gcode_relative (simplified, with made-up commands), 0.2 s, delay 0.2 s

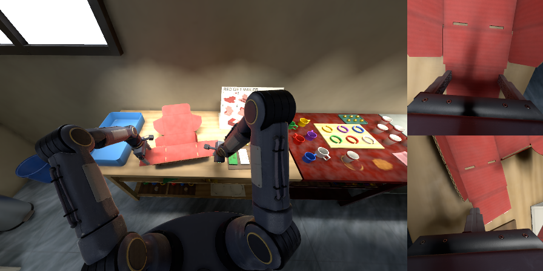R 494 -149 45, 46 15 -88, 87 -24 42, 0. L 564 260 16, 0 -17 -99, -100 -1 0, 100. Base. Head -9 49. Camera 48 -13 742, 65 -10 -75, -15 -99 0

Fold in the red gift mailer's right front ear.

T1 G91 G1 X-1.6 Y27.6 Z-4.9 A-0.5 B-0.5 C0.7 S0.3
T2 G91 G1 X0.1 Y0.5 Z-0.2 A0.0 B0.0 C0.0 S100.0
